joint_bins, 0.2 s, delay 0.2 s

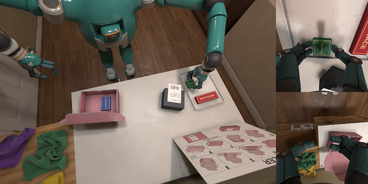R joints 86 125 -67 137 114 -62 -60, 330 -347 180, 17 20 -96, -5 98 20, 36, tips 0 -27 130, 12 26 130, -12 26 131. L joints 73 87 -65 92 93 -75 -153, 487 442 33, 0 -1 -100, 100 7 0, 51, tips 0 35 146, 12 -34 147, -12 -34 147. Torso joints 434. Base. Camera 736 21 751, -35 8 -93, 24 97 0

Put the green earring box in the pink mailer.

128 129 128 128 128 128 128 72 128 128 128 128 128 128 128 128 128 128 128 128 128 128 128 128 65 128 122 126 128 134 126 128 134 126 128 128 128 128
